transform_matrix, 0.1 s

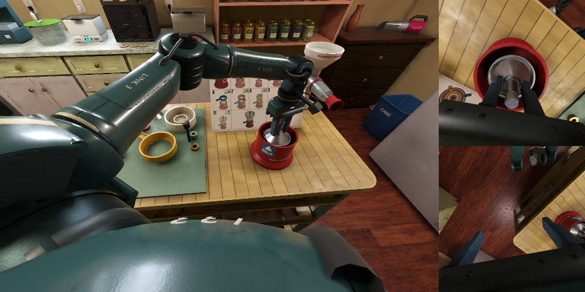R 345 -235 363, 0 0 -100, 0 100 0, 110. L 575 79 129, -3 -5 -100, -82 57 0, 36. Base. Head 31 48. Camera 97 40 526, 58 34 -74, 51 -86 0
right matrix: -1.000 0.000 0.000 0.345 0.000 1.000 0.001 -0.235 0.000 0.001 -1.000 0.363; gripper: 0.110
left matrix: -0.573 -0.819 -0.030 0.575 -0.818 0.574 -0.047 0.079 0.055 -0.002 -0.998 0.129; gripper: 0.036
base: 0.000 0.000 0.000
head: 0.534 0.838

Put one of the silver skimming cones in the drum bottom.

left matrix: -0.573 -0.819 -0.032 0.575 -0.818 0.574 -0.045 0.079 0.055 0.000 -0.998 0.131; gripper: 0.040
head: 0.533 0.838
